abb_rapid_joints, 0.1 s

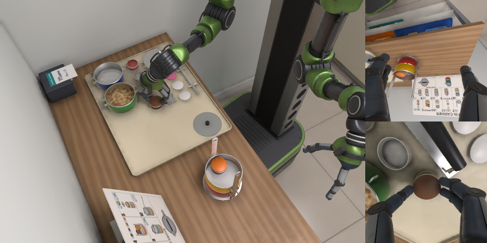R joints -17 3 100 -35 -84 -119, 510 -150 44, -1 1 -100, -70 72 1, 46, tips 0 -32 145, 12 31 146, -12 32 147. L joints 58 -8 137 16 -85 -161, 343 477 203, 38 -19 -91, 45 89 0, 126, tips 0 75 145, 12 -74 147, -12 -74 147. Torso joints 658. Base. Camera 879 571 1139, -30 -44 -85, -79 62 -4
T_ROB_R: MoveAbsJ [-17.3,2.9,100.2,-34.6,-83.8,-119.1], vmax, fine, tool0;
T_ROB_R: g_MoveTo 46.5;
T_ROB_R: Set_thumb [0.0,-31.8,145.0];
T_ROB_R: Set_index [11.5,31.4,146.3];
T_ROB_R: Set_middle [-11.5,32.2,146.6];
T_ROB_L: MoveAbsJ [58.3,-8.2,136.6,15.7,-84.6,-161.2], vmax, fine, tool0;
T_ROB_L: g_MoveTo 126.1;
T_ROB_L: Set_thumb [0.0,75.2,145.4];
T_ROB_L: Set_index [11.5,-74.1,146.5];
T_ROB_L: Set_middle [-11.5,-74.1,146.5];
Set_torso [657.8];
Set_base [0.0,0.0,0.0];

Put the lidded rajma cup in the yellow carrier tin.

T_ROB_R: g_MoveTo 31.5;
T_ROB_R: Set_thumb [0.0,-23.5,143.7];
T_ROB_R: Set_index [11.5,24.4,145.3];
T_ROB_R: Set_middle [-11.5,24.2,145.6];
Set_base [-0.1,0.0,0.0];
